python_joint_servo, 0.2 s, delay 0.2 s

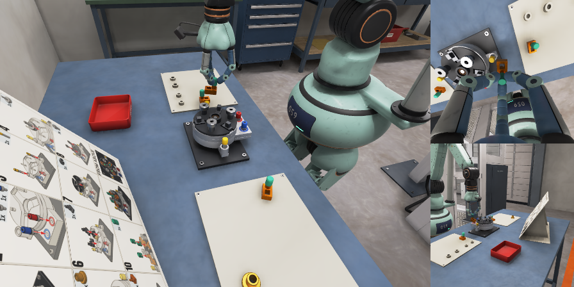R joints 5 10 123 2 40 135, 376 -32 142, 0 1 -100, -78 -62 -1, 10, tips 0 -13 146, 11 6 146, -12 7 145. Torso joints 298. Base. Camera 565 538 453, -25 -69 -68, -95 30 4
arm.servo_j([0.091, 0.182, 2.152, 0.032, 0.699, 2.353])
arm.gripper.move(0.010)
arm.move_thumb(0.000, -0.013, 0.146)
arm.move_index(0.011, 0.006, 0.146)
arm.move_middle(-0.012, 0.007, 0.145)
torso.move(0.298)
base.move(0.000, 0.000, 0.000)

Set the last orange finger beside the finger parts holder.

arm.servo_j([0.333, 0.260, 2.289, 0.080, 0.489, 2.322])
arm.gripper.move(0.000)
arm.move_thumb(0.000, -0.004, 0.142)
arm.move_index(-0.001, -0.001, 0.139)
arm.move_middle(-0.001, 0.001, 0.139)
